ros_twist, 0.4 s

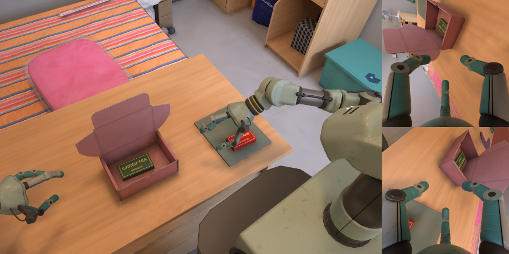R 463 -139 112, 26 74 -62, 92 0 39, 75, tips 0 -46 147, 39 22 147, -39 23 147. L 557 337 171, 21 -78 -59, -68 32 -66, 68, tips 0 42 147, 36 -20 147, -37 -21 147. Base. Camera 28 287 943, 48 -37 -80, -59 -80 2

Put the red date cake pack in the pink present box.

right_twist: {linear: {x: -0.052, y: -0.196, z: -0.036}, angular: {x: 0.03, y: 0.00, z: -0.03}}
right_gripper: {position: 0.075}
right_thumb: {thumb_x: 0.000, thumb_y: 0.000, thumb_z: 0.000}
right_index: {index_x: 0.000, index_y: 0.000, index_z: 0.000}
right_middle: {middle_x: 0.000, middle_y: 0.000, middle_z: 0.000}
left_twist: {linear: {x: 0.000, y: -0.001, z: 0.000}, angular: {x: 0.00, y: 0.00, z: 0.00}}
left_gripper: {position: 0.069}
left_thumb: {thumb_x: 0.000, thumb_y: 0.000, thumb_z: 0.000}
left_index: {index_x: 0.000, index_y: 0.000, index_z: 0.000}
left_middle: {middle_x: 0.000, middle_y: 0.000, middle_z: 0.000}
cmd_vel: {linear: {x: 0.000, y: 0.000}, angular: {z: 0.000}}
